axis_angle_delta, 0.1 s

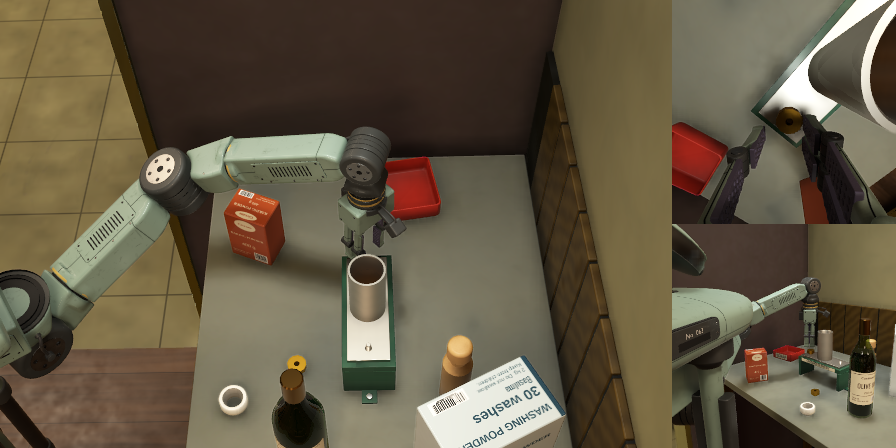R 800 -185 155, 0 1 -100, -99 -14 0, 41. Base. Camera 300 -946 1442, 30 52 -80, 84 -55 -4

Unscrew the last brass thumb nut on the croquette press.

position: -0.4 -0.5 -1.2; rotation: -0.01 0.01 -1.00 6.4
base: 0.0 0.0 0.0
